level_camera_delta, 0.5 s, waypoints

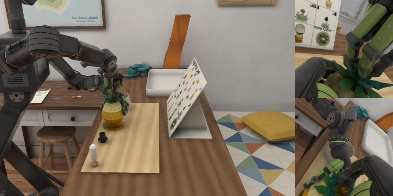R -171 475 1220, 0 100 1, 9 -1 100, 19, tips 17 31 123, 24 64 125, 5 65 125, -10 43 56, -22 42 51. L -168 554 1223, -14 47 -87, -99 0 16, 92, tips 16 10 124, 22 -96 126, 5 -99 126, -12 -98 122, -28 -93 107. Base. Camera 650, 0 38 93, 100 1 0

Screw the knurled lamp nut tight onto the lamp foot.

R503501500500506500481t507515495i498492497m500491496r500500500l501499500 L502503502500499500485t498471504i498522501m500511499r501505501l500500500 B500499500
